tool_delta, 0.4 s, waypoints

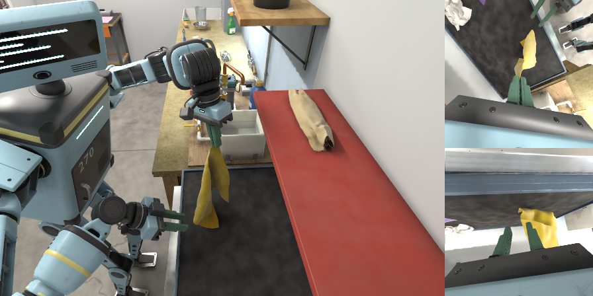R -117 664 411, 78 58 22, -32 7 94, 30. L -15 452 527, 16 98 -11, -71 19 67, 2. Base. Camera 746, 0 67 74, 100 0 0

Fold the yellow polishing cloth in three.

R500500500 L495494495512484520498 B500500500
